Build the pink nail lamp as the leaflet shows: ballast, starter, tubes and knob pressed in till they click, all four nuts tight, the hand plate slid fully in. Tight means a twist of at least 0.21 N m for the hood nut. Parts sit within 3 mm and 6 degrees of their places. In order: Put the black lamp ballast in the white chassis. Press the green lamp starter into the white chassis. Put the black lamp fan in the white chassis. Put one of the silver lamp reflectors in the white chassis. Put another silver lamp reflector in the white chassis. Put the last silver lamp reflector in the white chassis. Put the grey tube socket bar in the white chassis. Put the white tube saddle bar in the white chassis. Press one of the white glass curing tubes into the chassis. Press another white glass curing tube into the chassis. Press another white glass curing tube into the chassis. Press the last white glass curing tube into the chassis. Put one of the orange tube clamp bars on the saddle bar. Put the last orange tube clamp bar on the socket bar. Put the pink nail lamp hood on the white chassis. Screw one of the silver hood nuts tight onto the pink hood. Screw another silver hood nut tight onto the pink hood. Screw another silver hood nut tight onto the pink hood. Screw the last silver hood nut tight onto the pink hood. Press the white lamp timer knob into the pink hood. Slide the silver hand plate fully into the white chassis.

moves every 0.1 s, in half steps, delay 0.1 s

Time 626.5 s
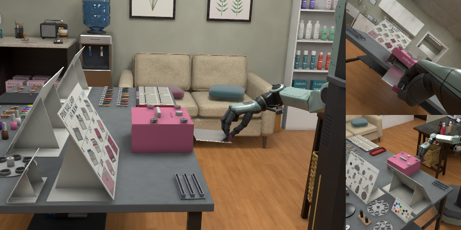C516 R562633661460592496409460487003t519546648i531568649m508568650r487551568e642574594

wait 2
R488498497502500502500
R474498495502502502500
R464500495502502500500
R456498494
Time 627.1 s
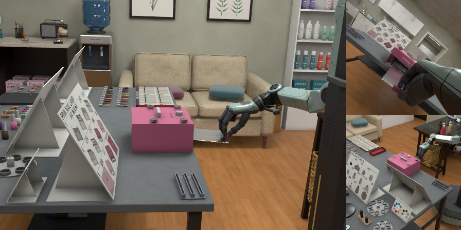C516 R558633661460591497409460488003t519546648i531568649m508568650r487551568e642574594

R448498493
R444498493
R444500493
R444498493
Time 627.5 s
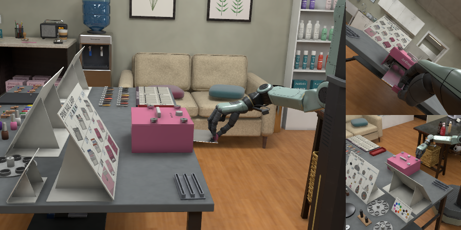C516 R546633659460592498409460488003t519546648i531568649m508568650r487551568e640574597

R450500493
R458502494
R468502497
R480502496
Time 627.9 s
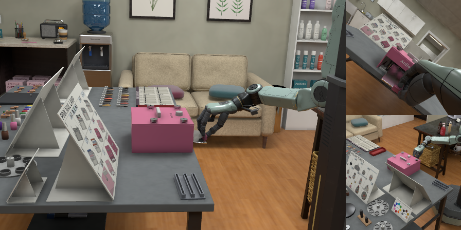C516 R536633658460592498409460488003t519546648i531568649m508568650r487551568e636574601

R490504497
R496508496
R498508500
R499504506
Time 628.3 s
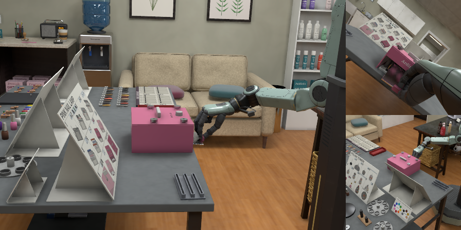C516 R534635657460592498409460488003t519546648i531568649m508568650r487551568e635574602

R498502504502500498500
R496502496500500496500
R496500496501500494500
R498496502501502492500
